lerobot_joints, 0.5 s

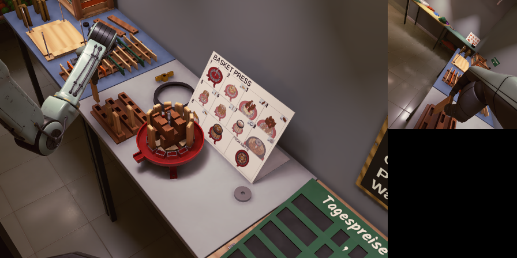R joints -51 11 103 32 -93 -52, 297 458 182, 0 2 -100, -36 93 2, 10, tips 20 35 148, 21 75 150, 8 53 79, -13 50 71. Torso joints 828. Base. Camera 371 -740 1103, 17 68 -72, 97 -23 0
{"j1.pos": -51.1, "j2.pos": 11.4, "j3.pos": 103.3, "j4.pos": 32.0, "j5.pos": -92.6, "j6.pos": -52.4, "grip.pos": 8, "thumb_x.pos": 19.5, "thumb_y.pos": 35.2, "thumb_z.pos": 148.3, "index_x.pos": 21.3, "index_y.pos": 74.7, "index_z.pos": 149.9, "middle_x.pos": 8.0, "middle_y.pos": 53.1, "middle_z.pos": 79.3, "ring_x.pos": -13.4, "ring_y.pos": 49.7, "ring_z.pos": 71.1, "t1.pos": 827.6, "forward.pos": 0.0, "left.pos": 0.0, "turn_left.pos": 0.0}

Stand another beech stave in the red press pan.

{"j1.pos": -43.1, "j2.pos": 9.7, "j3.pos": 125.9, "j4.pos": 24.5, "j5.pos": -104.1, "j6.pos": -28.1, "grip.pos": 0, "thumb_x.pos": 20.6, "thumb_y.pos": 46.5, "thumb_z.pos": 145.6, "index_x.pos": 22.2, "index_y.pos": 64.3, "index_z.pos": 146.8, "middle_x.pos": 8.1, "middle_y.pos": 53.6, "middle_z.pos": 76.1, "ring_x.pos": -13.4, "ring_y.pos": 50.6, "ring_z.pos": 68.5, "t1.pos": 827.5, "forward.pos": 0.1, "left.pos": 0.0, "turn_left.pos": 0.0}
